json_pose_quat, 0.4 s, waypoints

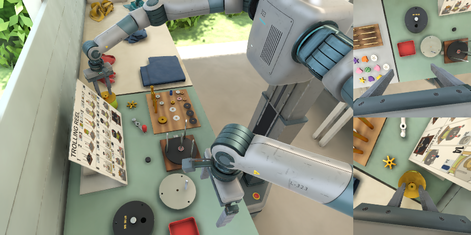R 773 -287 87, 0 0 -100, 92 38 0, 45. L 452 431 266, 0 0 -100, 0 -100 0, 128. Base. Camera 626 639 874, -18 -65 -74, -97 23 3
{"right": {"position": [0.773, -0.287, 0.087], "rotation": [0.000, 0.555, 0.832, -0.002], "gripper": 0.045}, "left": {"position": [0.452, 0.431, 0.266], "rotation": [0.001, 1.000, 0.000, 0.001], "gripper": 0.128}, "base": [0.000, 0.000, 0.000]}

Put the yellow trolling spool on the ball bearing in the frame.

{"right": {"position": [0.773, -0.288, 0.073], "rotation": [0.000, 0.555, 0.832, -0.003], "gripper": 0.005}}
